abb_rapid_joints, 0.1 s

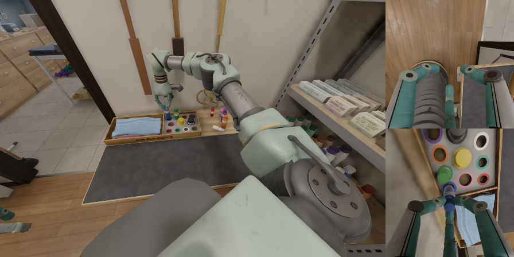R joints 99 25 -108 50 -106 101 65, 652 -267 115, 0 0 -100, -29 96 0, 17, tips 0 -17 146, 14 8 147, -14 8 147. L joints 126 64 -125 134 -116 89 41, 390 301 145, 18 1 -98, 98 1 18, 48, tips 0 32 147, 27 -16 147, -28 -16 147. Torso joints 269. Base. Head -36 46. Camera 92 -46 546, 56 -41 -72, -58 -81 0
T_ROB_R: MoveAbsJ [98.6,25.3,-108.4,49.7,-105.8,100.9,64.6], vmax, fine, tool0;
T_ROB_R: g_MoveTo 16.5;
T_ROB_R: Set_thumb [0.0,-17.0,146.2];
T_ROB_R: Set_index [13.9,7.6,147.0];
T_ROB_R: Set_middle [-13.9,7.8,146.5];
T_ROB_L: MoveAbsJ [126.3,63.8,-124.7,134.1,-116.0,88.8,41.3], vmax, fine, tool0;
T_ROB_L: g_MoveTo 47.9;
T_ROB_L: Set_thumb [0.0,31.7,146.6];
T_ROB_L: Set_index [27.4,-15.7,146.9];
T_ROB_L: Set_middle [-28.0,-16.4,147.1];
Set_torso [269.0];
Set_base [0.0,0.0,0.0];
Set_head [-35.6,45.8];

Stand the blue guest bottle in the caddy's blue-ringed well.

T_ROB_R: MoveAbsJ [98.7,25.9,-108.3,51.0,-105.9,100.6,65.4], vmax, fine, tool0;
T_ROB_R: g_MoveTo 1.2;
T_ROB_R: Set_thumb [0.0,-10.8,144.1];
T_ROB_R: Set_index [6.5,2.5,143.5];
T_ROB_R: Set_middle [-6.7,3.7,143.2];
T_ROB_L: g_MoveTo 48.0;
T_ROB_L: Set_thumb [0.0,31.9,146.6];
T_ROB_L: Set_index [27.4,-15.5,147.0];
T_ROB_L: Set_middle [-27.2,-15.8,147.0];
Set_base [-0.1,-0.1,0.0];
